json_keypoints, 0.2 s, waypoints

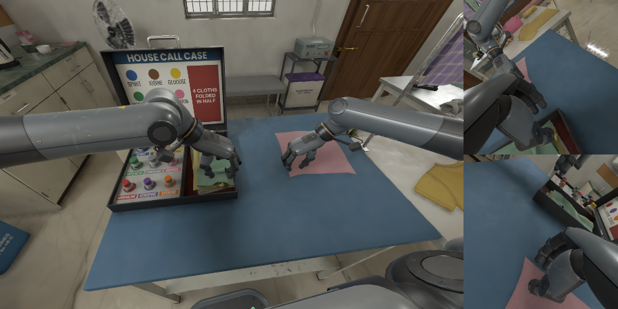R 477 -323 27, -1 0 -100, 13 99 0, 28, tips 17 26 123, 26 72 125, 6 70 125, -13 40 67. L 422 -44 125, -2 1 -100, 5 100 0, 34, tips 17 -22 123, 26 -71 125, 6 -72 125, -13 -40 67. Base. Head -11 46. Camera 129 -16 499, 68 -14 -72, -20 -98 0
{"right": {"points": [477.9, -323.0, 147.0, 474.1, -346.8, 27.0, 480.3, -299.2, 27.0], "thumb": [17.3, 26.3, 123.4], "index": [25.8, 71.9, 124.9], "middle": [5.6, 69.6, 125.1], "ring": [-13.1, 40.4, 66.6]}, "left": {"points": [423.5, -45.0, 245.3, 423.0, -17.6, 125.5, 420.1, -71.1, 125.2], "thumb": [16.8, -21.6, 123.5], "index": [25.8, -71.5, 124.6], "middle": [5.6, -72.1, 124.9], "ring": [-13.1, -40.3, 66.6]}, "base": [0.0, 0.0, 0.000], "head": [-0.200, 0.799]}

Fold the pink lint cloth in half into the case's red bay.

{"right": {"points": [499.8, -336.8, 149.8, 496.0, -360.0, 29.8, 502.1, -313.4, 29.8], "thumb": [17.3, 25.3, 123.4], "index": [25.8, 69.1, 124.9], "middle": [5.6, 68.4, 125.0], "ring": [-13.2, 40.6, 66.9]}, "left": {"points": [424.0, -45.4, 245.3, 423.5, -17.7, 125.4, 420.5, -71.7, 125.2], "thumb": [16.8, -21.3, 123.4], "index": [25.5, -71.5, 124.6], "middle": [5.6, -72.2, 124.8], "ring": [-13.3, -40.2, 66.7]}}
